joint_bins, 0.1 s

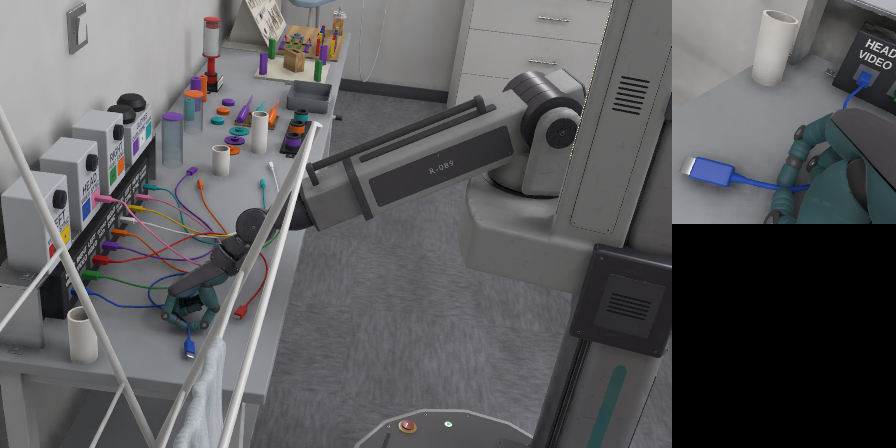R joints -26 64 67 30 -27 -9, 567 337 1, -12 34 -93, 94 34 0, 0, tips 19 40 103, 22 54 103, 7 33 70, -8 29 64, -17 31 57. Torso joints 701. Base. Camera 51 1366 874, 22 -85 -48, -95 -30 10

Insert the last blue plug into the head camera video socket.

128 128 128 128 128 128 0 128 122 130 127 134 130 128 128 133 128 128 132 128 128 132 128 128 128 128
